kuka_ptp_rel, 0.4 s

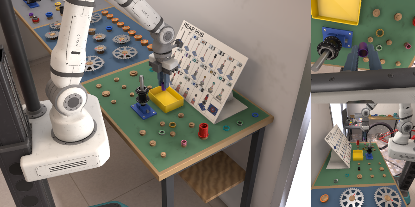R joints -17 13 129 -1 38 -14, 431 113 174, 1 0 -100, 53 -85 1, 18. Torso joints 536. Camera 106 -1068 1023, 19 77 -61, 97 -26 -3

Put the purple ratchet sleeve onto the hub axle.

PTP_REL {A1 -10.87, A2 -8.03, A3 2.43, A4 0.02, A5 5.64, A6 10.85}
GRIP(13.7)
